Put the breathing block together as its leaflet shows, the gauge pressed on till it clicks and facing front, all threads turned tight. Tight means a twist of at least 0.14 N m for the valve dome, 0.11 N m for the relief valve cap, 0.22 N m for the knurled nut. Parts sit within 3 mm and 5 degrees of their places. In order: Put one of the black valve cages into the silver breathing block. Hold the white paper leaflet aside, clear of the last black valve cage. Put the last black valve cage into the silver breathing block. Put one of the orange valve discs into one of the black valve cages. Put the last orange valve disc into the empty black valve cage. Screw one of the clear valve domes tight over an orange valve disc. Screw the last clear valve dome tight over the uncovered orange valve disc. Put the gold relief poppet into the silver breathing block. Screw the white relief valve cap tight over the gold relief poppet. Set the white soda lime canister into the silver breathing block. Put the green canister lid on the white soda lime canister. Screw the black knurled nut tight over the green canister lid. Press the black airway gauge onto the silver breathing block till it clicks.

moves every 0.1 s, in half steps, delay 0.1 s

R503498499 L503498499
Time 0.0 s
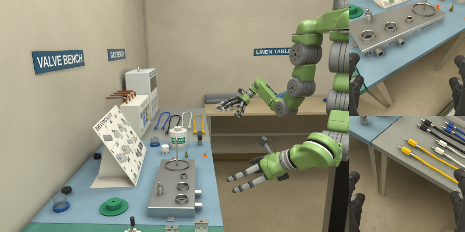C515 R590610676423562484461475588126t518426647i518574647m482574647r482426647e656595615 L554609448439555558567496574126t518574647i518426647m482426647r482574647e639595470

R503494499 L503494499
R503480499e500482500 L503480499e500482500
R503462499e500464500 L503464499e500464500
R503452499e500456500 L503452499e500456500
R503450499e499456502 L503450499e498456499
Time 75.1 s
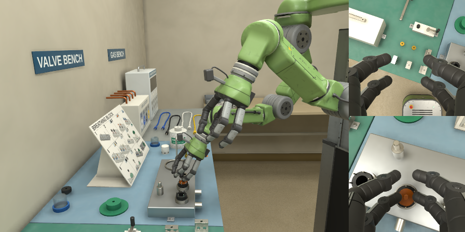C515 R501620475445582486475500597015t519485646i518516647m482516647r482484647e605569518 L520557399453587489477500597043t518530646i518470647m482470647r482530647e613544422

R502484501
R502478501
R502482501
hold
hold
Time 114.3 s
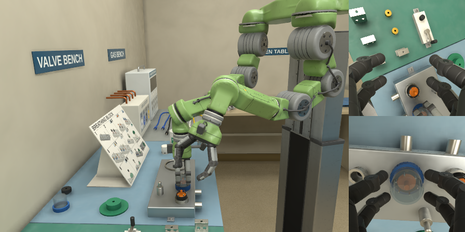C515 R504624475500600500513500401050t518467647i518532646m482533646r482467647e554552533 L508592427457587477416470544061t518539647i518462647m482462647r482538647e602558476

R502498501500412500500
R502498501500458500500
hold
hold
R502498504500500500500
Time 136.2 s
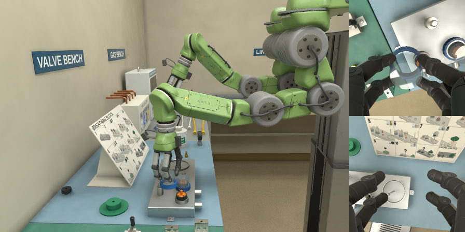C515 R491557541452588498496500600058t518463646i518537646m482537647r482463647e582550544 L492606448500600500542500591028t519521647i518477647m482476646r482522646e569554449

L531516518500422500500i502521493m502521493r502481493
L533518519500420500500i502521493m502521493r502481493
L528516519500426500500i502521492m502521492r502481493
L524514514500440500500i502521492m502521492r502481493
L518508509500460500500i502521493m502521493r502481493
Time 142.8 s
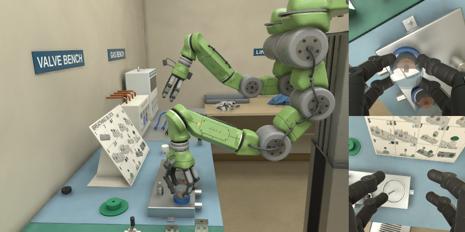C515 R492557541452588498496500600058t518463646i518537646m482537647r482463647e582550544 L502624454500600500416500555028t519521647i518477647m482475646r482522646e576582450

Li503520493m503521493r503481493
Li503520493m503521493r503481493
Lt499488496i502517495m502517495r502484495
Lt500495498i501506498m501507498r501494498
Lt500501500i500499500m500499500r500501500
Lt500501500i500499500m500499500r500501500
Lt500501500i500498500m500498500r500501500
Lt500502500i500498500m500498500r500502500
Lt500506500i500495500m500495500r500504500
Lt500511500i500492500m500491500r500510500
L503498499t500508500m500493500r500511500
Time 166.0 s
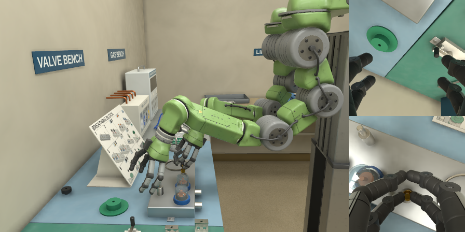C515 R502618495449585483467499594000t518493646i518507646m482511647r482490647e602577539 L470607444451587498539520410096t518556647i518444647m482444646r482556646e575573448

R504512501
R502518501
R502518501
R502514501
R503508499
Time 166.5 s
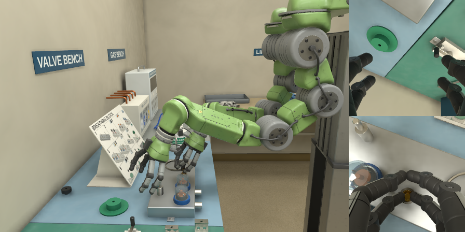C515 R503623495448584482467500594000t518493646i518507646m482511647r482490647e604579540 L470607444451587498539520410096t518556647i518444647m482444646r482556646e575573448

hold
hold
hold
hold
hold
hold
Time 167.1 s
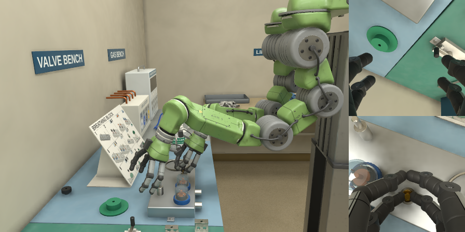C515 R503623495448584482467500594000t518493646i518507646m482511647r482490647e604579540 L470607444451587498539520410096t518556647i518444647m482444646r482556646e575573448

hold
Rt500499500i500500499m500495498r500504498
Rt500489501i500511501m500506499r500493499
R503500502t500478502i500522502m500518500r500481500
Rt500476501i500525501m500522500r500478500
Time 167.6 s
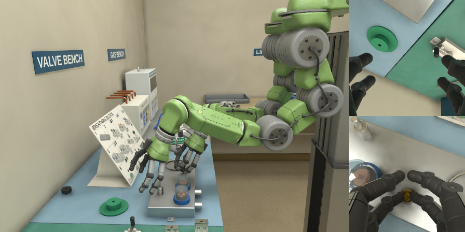C515 R503623495448584482467500594017t518482647i518516647m482516647r482484647e604579540 L470607444451587498539520410096t518556647i518444647m482444646r482556646e575573448

Rr500483500
hold
hold
R504484505502496501500
R511472517507488500500
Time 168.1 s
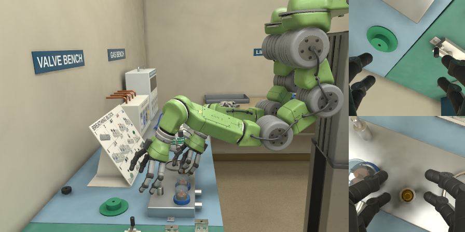C515 R503623495448584482467499594051t518466647i518533646m482533647r482467647e604579540 L470607444451587498539520410096t518556647i518444647m482444646r482556646e575573448

R533478551524464499500
R552490585539440499500
R558496601543426500500
R550498603544422498500
R536500601544420498500
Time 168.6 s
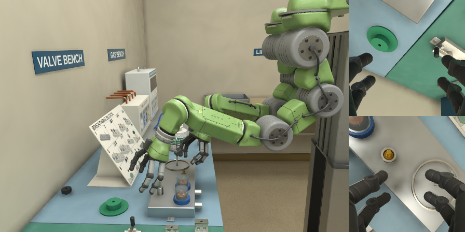C515 R514619514456588484428476564051t518466647i518534646m482534647r482467647e613578545 L470607444451587498539520410096t518556647i518444647m482444646r482556646e575573448

R521500595543418497500
R505500594541416496500
R494500592537416495500
R487500592535416494500
R484500590533414493500
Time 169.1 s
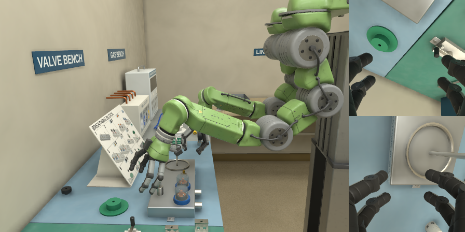C515 R516620540469594488407467484051t518466647i518534646m482534647r482467647e612578545 L470607444451587498539520410096t518556647i518444647m482444646r482556646e575573448

R477500588530414494500
R471500587527414492500
R465502585524412492500
R457504582522412493500
R447508580520412492500
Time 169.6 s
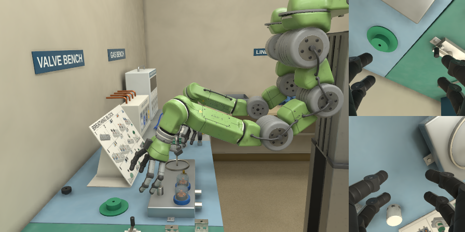C515 R508621564483598493451485414051t518466647i518534646m482534647r482467647e594576550 L470607444451587498539520410096t518556647i518444647m482444646r482556646e575573448

R438510579518412491500
R426514576517412489500
R417516570512414489500
R425512556508430491500
R443508539506448494500
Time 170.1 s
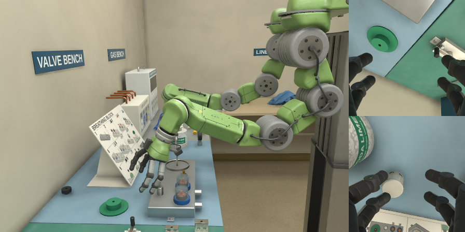C515 R489625584498600497529498404051t518466647i518534646m482534647r482467647e567568561 L470607444451587498539520410096t518556647i518444647m482444646r482556646e576573448

R471504519504472501500
R492500504503490502500
hold
hold
hold
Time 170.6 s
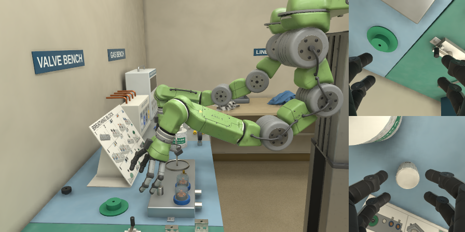C515 R483626588500600500546499411051t518466647i518534646m482534647r482467647e557562565 L471607444451587498539520410096t518556647i518444647m482444646r482556646e576573448

hold
R499500497
R499500497
hold
hold
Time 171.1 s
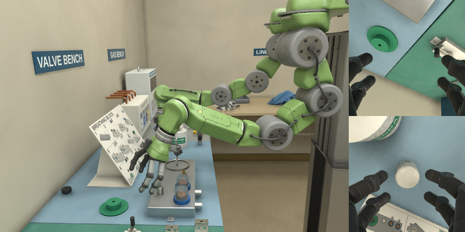C515 R483626588500600500546500411051t518466647i518534646m482534647r482467647e557562564 L470607444451587498539520410096t518556647i518444647m482444646r482556646e576573448

R504512498t500503500i500497500m500497500r500502500
R506526499t500504499i500495499m500495499r500505499
R506532499t500502500i500498500m500498500r500502500
R503532499
R503524499
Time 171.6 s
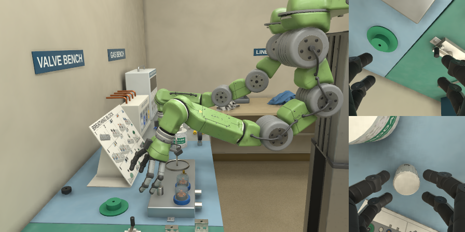C515 R483632588500600500546500411045t518469647i518531646m482531647r482469646e557563564 L470607444451587498539520410096t518556647i518444647m482444646r482556646e576573448

R503514499
R503508499
Re501510498
hold
hold
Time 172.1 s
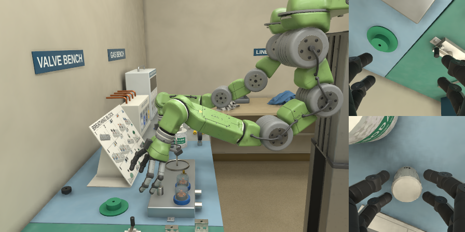C515 R483635588500600500546500411046t518469647i518531646m482531647r482469647e557565564 L470607444451587498539520410096t518556647i518444647m482444646r482556646e576573448

Rt500503500i500498500m500497500r500503500
Rt500506500i500495500m500495500r500505500
Rm500495500r500505500
Rt500506500i500495500m500495500r500505500
Rt500506500i500495500m500495500r500505500
Rt500506500m500495500r500505500
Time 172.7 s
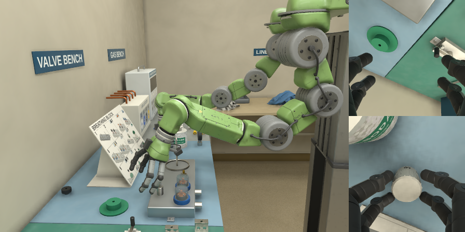C515 R483635588500600500546500411035t518475647i518526646m482526647r482474647e557565564 L470607444451587498539520410096t518556647i518444647m482444646r482556646e576573448

Rt500506500i500496500m500495500r500505500
Rt500506500i500496500m500495500r500505500
Rt500501500i500496500m500499500r500505500
Ri500501500r500505500
Rt500503499i500499500m500497499r500501500
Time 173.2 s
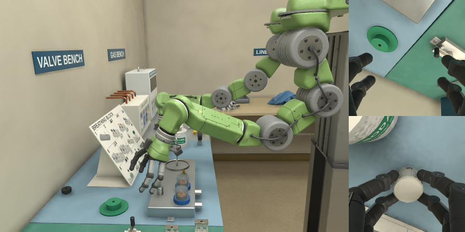C515 R483635588500600500546500411023t518482647i518522647m482521647r482481647e557565564 L470607444451587498539520410096t518556647i518444647m482444646r482556646e576573448

Rt500509497i500491497m500489496r500508497
Rt500512496i500484495m500483494r500513495
Rr500514495
Rt500511496r500513495
Rr500513495
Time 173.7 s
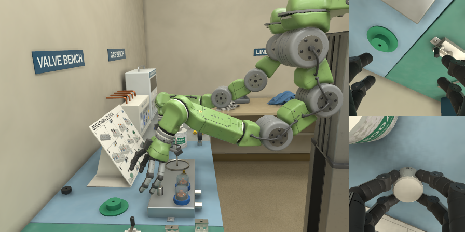C515 R483635588500600500546500411020t519484647i518520646m482519646r482483646e557565564 L470607444451587498539520410096t518556647i518444647m482444646r482556646e576573448

Ri500486495m500485495
Rt499511496i500485495m500484495r500514495
R503496499t499512495r500514494
R503492499m500484494r500515494
R503486499i500484494m500483494
R503478499
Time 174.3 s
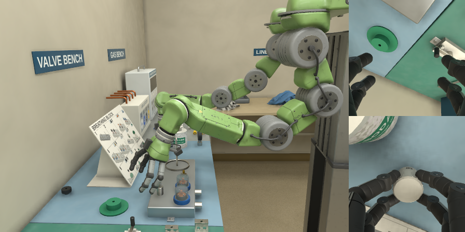C515 R483634588500600500546500411019t519484646i518520646m482519646r482484646e557565564 L470607444451587498539520410096t518556647i518444647m482444646r482556646e576573448

R503474499t499512495i500483494r500515494
R503474499t499513495m500482493r500516494
R503476499
R503486499i500482493m500481493r500516493
Rr500517493
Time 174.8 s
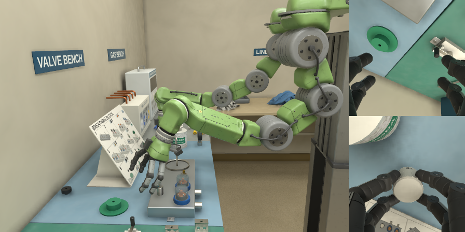C515 R483628588500600500546500411019t519484646i518520646m482519646r482484646e557564564 L470607444451587498539520410096t518556647i518444647m482444646r482556646e576573448

Rt499514495i500481493
Rt499514494m500480492
hold
hold
R503496499
R504496501
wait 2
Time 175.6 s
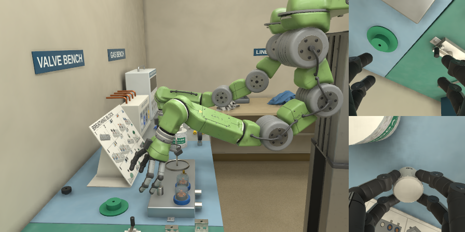C515 R484628588500600500546500411019t519484646i518519646m482519646r482484646e557564564 L470607444451587498539520410096t518556647i518444647m482444646r482556646e576573448

hold
R491480477500490500500
R476458453500478500500
R462438431502466501500
R455426412499458502500
R458428400500450500500
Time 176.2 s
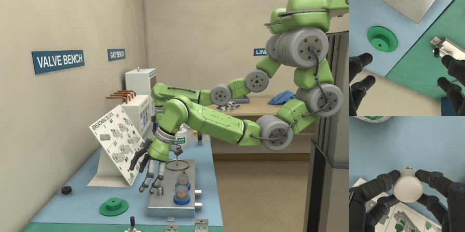C515 R479620579500600500559500419019t519484646i518519646m482519646r482484646e554561560 L470607444451587498539520410096t518556647i518444647m482444646r482556646e576573448

R468434392500442500500
R484448384500436500500
R497460378500430500500
R511476375500426500500
R525490375498424499500
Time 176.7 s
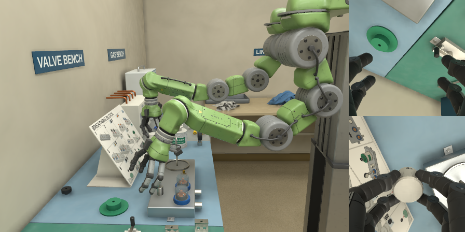C515 R471605548500600501593501464019t519484646i518519646m482519646r482484646e548554547 L470607444451587498539520410096t518556647i518444647m482444646r482556646e576573448

R540502378498424499500
R550508382500424500500i501480492m501480492r501517493
R566518390500428500500
R578524401498432499500
R589532413498436499500
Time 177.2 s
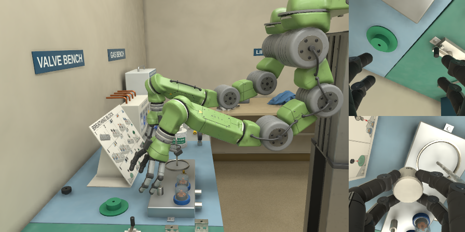C515 R482606515499600501594501534019t519484646i518519646m482519646r482484646e557560532 L470607444451587498539520410096t518556647i518444647m482444646r482556646e576573448

R593536425498444499500
R584532443499456497500
R564524461499468497500
R535514480498484499500
hold
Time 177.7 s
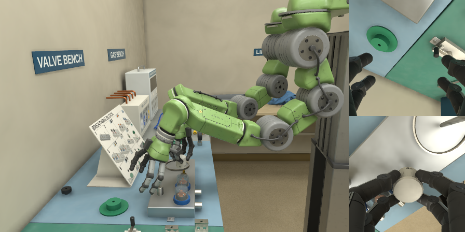C515 R504614496499600501567500574019t519484646i518519646m482519646r482484646e573571527 L470607444451587498539520410096t518556647i518444647m482444646r482556646e575573448

R501500503500500500500
hold
hold
hold
hold
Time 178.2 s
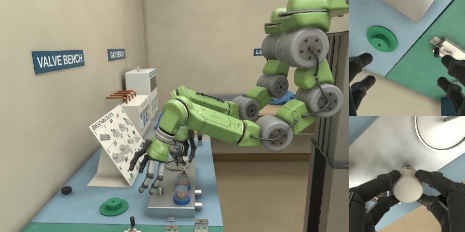C515 R505615496499600500566500575019t519484646i518519646m482519646r482484646e574572527 L470607444451587498539520410096t518556647i518444647m482444646r482556646e575573448

R503498502
hold
hold
R502502501
R502506501
R502510501
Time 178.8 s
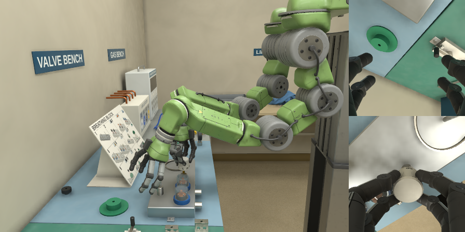C515 R505615496499600500566500575019t519484646i518519646m482519646r482484646e574572527 L470607444451587498539520410096t518556647i518444647m482444646r482556646e575573448

R503514502
R503516502
R502516501
R502520501
R503522502i501480492m501480493r501517493
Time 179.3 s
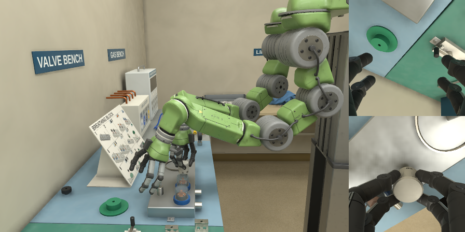C515 R505620496499600500566500575019t519484646i518519646m482519646r482484646e574573527 L470607444451587498539520410096t518556647i518444647m482444646r482556646e575573448

R503516502i501480492m501480493r501517493
R503510499i501480492m501480493r501517493
Ri501480492m501480492r501517493
R503502502i501481492m501480492r501517493
Ri501481492m501480492r501517493
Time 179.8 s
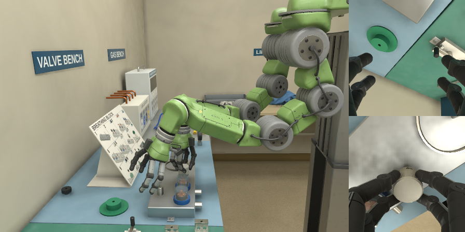C515 R505623496499600500566500575019t519484646i518519646m482519646r482484646e575575527 L470607444451587498539520410096t518556647i518444647m482444646r482556646e575573448

Ri501481492m501480492r501518492
R503502502500504500500i501481493m501480493r501518493
R503502502500528500500i501481493m501480493r501517493
R503502502500556500500i501481493m501480493r501517493
R503502502500584500500i501481492m501480492r501517493
R503502502500602500500i501481492m501480492r501517493
